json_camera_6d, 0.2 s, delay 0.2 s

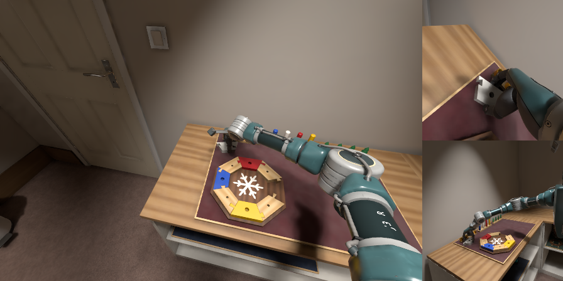R 82 26 798, 0 72 69, -8 -69 72, 48, tips 16 16 124, 23 79 125, 6 79 125, -10 40 62, -21 40 56. Base. Camera 607, 0 -72 -70
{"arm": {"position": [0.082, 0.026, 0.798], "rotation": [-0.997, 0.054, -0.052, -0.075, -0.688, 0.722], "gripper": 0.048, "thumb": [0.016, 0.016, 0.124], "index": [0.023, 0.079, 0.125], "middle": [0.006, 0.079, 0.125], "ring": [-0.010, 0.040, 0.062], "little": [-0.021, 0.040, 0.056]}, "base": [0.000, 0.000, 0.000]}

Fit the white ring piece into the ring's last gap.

{"arm": {"position": [0.098, 0.009, 0.747], "rotation": [-0.992, -0.086, 0.087, 0.123, -0.684, 0.719], "gripper": 0.033, "thumb": [0.018, 0.050, 0.115], "index": [0.022, 0.061, 0.122], "middle": [0.006, 0.061, 0.120], "ring": [-0.010, 0.041, 0.058], "little": [-0.021, 0.040, 0.054]}, "base": [0.000, 0.000, 0.000]}
